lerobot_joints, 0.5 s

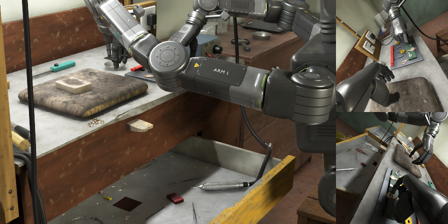R joints 112 52 -93 89 122 -65 -39, 542 -193 945, 0 6 -100, 31 95 5, 5, tips 17 32 107, 19 59 108, 7 45 62, -10 43 56, -22 42 51. L joints 102 5 -49 37 85 -91 -47, 653 25 1002, 0 0 -100, -20 98 0, 40, tips 15 -20 124, 21 -74 125, 4 -74 125, -12 -75 122, -28 -77 109. Torso joints 180. Base. Camera -160 1397 1458, 40 -84 -36, -90 -44 2
{"right_j1.pos": 111.7, "right_j2.pos": 52.3, "right_j3.pos": -92.5, "right_j4.pos": 88.8, "right_j5.pos": 121.9, "right_j6.pos": -65.2, "right_j7.pos": -38.5, "right_grip.pos": 5, "right_thumb_x.pos": 17.3, "right_thumb_y.pos": 32.2, "right_thumb_z.pos": 106.8, "right_index_x.pos": 18.9, "right_index_y.pos": 59.3, "right_index_z.pos": 108.3, "right_middle_x.pos": 6.7, "right_middle_y.pos": 45.1, "right_middle_z.pos": 62.3, "right_ring_x.pos": -10.2, "right_ring_y.pos": 42.7, "right_ring_z.pos": 56.0, "right_little_x.pos": -22.1, "right_little_y.pos": 41.5, "right_little_z.pos": 50.8, "left_j1.pos": 102.3, "left_j2.pos": 4.7, "left_j3.pos": -49.2, "left_j4.pos": 36.5, "left_j5.pos": 85.4, "left_j6.pos": -90.8, "left_j7.pos": -46.7, "left_grip.pos": 41, "left_thumb_x.pos": 14.5, "left_thumb_y.pos": -19.5, "left_thumb_z.pos": 124.3, "left_index_x.pos": 21.0, "left_index_y.pos": -74.3, "left_index_z.pos": 125.2, "left_middle_x.pos": 4.1, "left_middle_y.pos": -74.2, "left_middle_z.pos": 125.1, "left_ring_x.pos": -12.4, "left_ring_y.pos": -74.8, "left_ring_z.pos": 121.7, "left_little_x.pos": -27.7, "left_little_y.pos": -76.9, "left_little_z.pos": 109.4, "t1.pos": 180.3, "forward.pos": 0.0, "left.pos": 0.0, "turn_left.pos": 0.0}

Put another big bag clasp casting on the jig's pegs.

{"right_j1.pos": 111.5, "right_j2.pos": 52.2, "right_j3.pos": -92.5, "right_j4.pos": 88.9, "right_j5.pos": 121.8, "right_j6.pos": -65.0, "right_j7.pos": -38.6, "right_grip.pos": 1, "right_thumb_x.pos": 17.7, "right_thumb_y.pos": 33.0, "right_thumb_z.pos": 106.0, "right_index_x.pos": 18.9, "right_index_y.pos": 55.1, "right_index_z.pos": 106.1, "right_middle_x.pos": 6.7, "right_middle_y.pos": 44.3, "right_middle_z.pos": 62.8, "right_ring_x.pos": -10.6, "right_ring_y.pos": 42.2, "right_ring_z.pos": 56.5, "right_little_x.pos": -21.7, "right_little_y.pos": 41.5, "right_little_z.pos": 50.7, "left_j1.pos": 102.3, "left_j2.pos": 4.7, "left_j3.pos": -49.2, "left_j4.pos": 36.6, "left_j5.pos": 85.4, "left_j6.pos": -90.8, "left_j7.pos": -46.6, "left_grip.pos": 42, "left_thumb_x.pos": 14.6, "left_thumb_y.pos": -19.2, "left_thumb_z.pos": 124.3, "left_index_x.pos": 21.0, "left_index_y.pos": -74.2, "left_index_z.pos": 125.2, "left_middle_x.pos": 4.1, "left_middle_y.pos": -74.7, "left_middle_z.pos": 124.9, "left_ring_x.pos": -12.5, "left_ring_y.pos": -74.6, "left_ring_z.pos": 121.7, "left_little_x.pos": -27.6, "left_little_y.pos": -77.4, "left_little_z.pos": 109.4, "t1.pos": 180.3, "forward.pos": 0.0, "left.pos": 0.0, "turn_left.pos": 0.0}
